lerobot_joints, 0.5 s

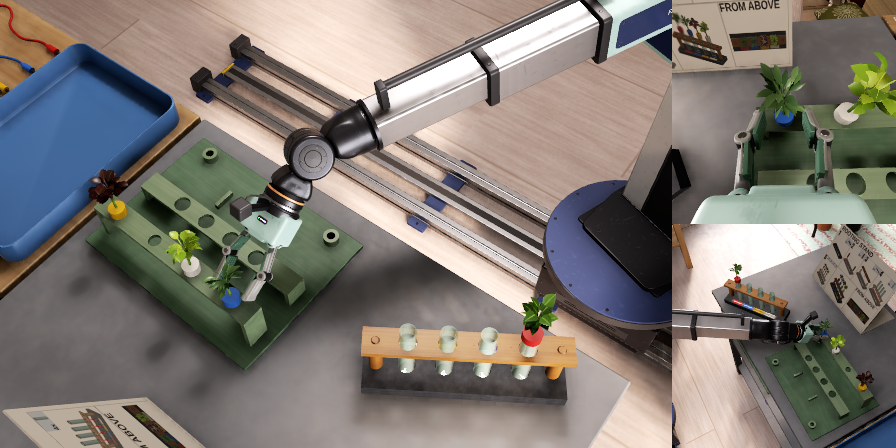R joints 9 82 162 164 37 -37 132, 995 -59 118, 77 25 -58, 31 -95 0, 48. Torso joints 690. Base. Camera 1137 563 1164, -26 -50 -83, -85 53 -5
{"j1.pos": 8.6, "j2.pos": 82.0, "j3.pos": 161.8, "j4.pos": 163.9, "j5.pos": 37.5, "j6.pos": -36.7, "j7.pos": 132.2, "grip.pos": 50, "t1.pos": 690.0, "forward.pos": 0.0, "left.pos": 0.0, "turn_left.pos": 0.0}

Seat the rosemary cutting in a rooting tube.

{"j1.pos": 8.1, "j2.pos": 81.4, "j3.pos": 168.8, "j4.pos": 170.9, "j5.pos": 37.3, "j6.pos": -36.1, "j7.pos": 132.5, "grip.pos": 49, "t1.pos": 690.0, "forward.pos": 0.0, "left.pos": 0.0, "turn_left.pos": 0.0}
